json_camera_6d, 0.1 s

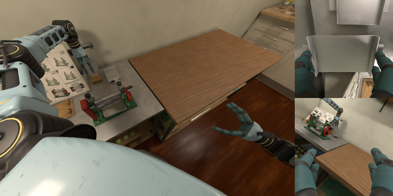R 353 89 454, -79 -50 35, 54 -84 2, 112, tips 18 -65 131, 19 65 131, -19 65 131, -19 -65 131. L -405 -219 664, 0 55 83, 50 72 -48, 112, tips 19 70 128, 19 -73 128, -19 -72 127, -19 70 128. Base. Head 23 56. Camera 563, 0 -56 -83
{"right": {"position": [0.353, 0.089, 0.454], "rotation": [-0.279, -0.205, -0.938, 0.543, -0.839, 0.021], "gripper": 0.112, "thumb": [0.018, -0.065, 0.131], "index": [0.019, 0.065, 0.131], "middle": [-0.019, 0.065, 0.131], "ring": [-0.019, -0.065, 0.131]}, "left": {"position": [-0.405, -0.219, 0.664], "rotation": [0.865, -0.420, 0.274, 0.501, 0.722, -0.477], "gripper": 0.112, "thumb": [0.019, 0.070, 0.128], "index": [0.019, -0.073, 0.128], "middle": [-0.019, -0.072, 0.127], "ring": [-0.019, 0.070, 0.128]}, "base": [0.000, 0.000, 0.000], "head": [0.398, 0.979]}

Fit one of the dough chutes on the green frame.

{"right": {"position": [0.353, 0.089, 0.454], "rotation": [-0.279, -0.205, -0.938, 0.543, -0.839, 0.022], "gripper": 0.112, "thumb": [0.018, -0.065, 0.131], "index": [0.019, 0.065, 0.131], "middle": [-0.019, 0.065, 0.131], "ring": [-0.019, -0.065, 0.131]}, "left": {"position": [-0.402, -0.265, 0.590], "rotation": [0.813, -0.486, 0.321, 0.583, 0.675, -0.452], "gripper": 0.111, "thumb": [0.019, 0.029, 0.134], "index": [0.019, -0.008, 0.131], "middle": [-0.019, -0.010, 0.131], "ring": [-0.019, 0.012, 0.131]}, "base": [0.000, 0.000, 0.000], "head": [0.398, 0.979]}
